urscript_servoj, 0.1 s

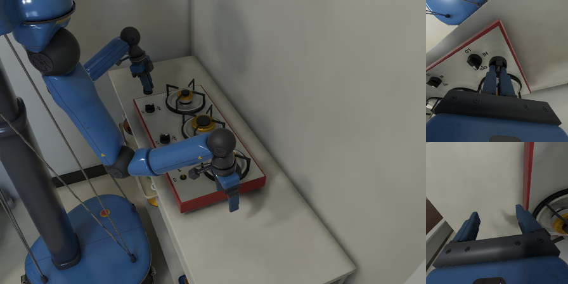R joints 33 12 109 0 -114 -32, 442 -446 147, 11 -6 -99, 0 100 -6, 80. L joints 4 -10 132 10 -111 -40, 387 203 143, 19 -15 -97, 64 77 1, 11. Torso joints 701. Base. Camera 102 -1039 1007, 32 66 -68, 92 -40 4
servoj([0.5676, 0.2032, 1.9053, 0.0037, -1.9826, -0.5671]) # right
rq_move(39) # right
servoj([0.0764, -0.1672, 2.3007, 0.1724, -1.9420, -0.6937]) # left
rq_move(226) # left
set_torso([0.701])
set_base([0.000, 0.000, 0.0000])

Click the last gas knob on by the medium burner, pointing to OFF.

servoj([-0.0844, -0.1337, 2.2908, 0.2082, -1.9811, -0.7984]) # left
rq_move(255) # left
set_base([0.000, 0.000, -0.0002])
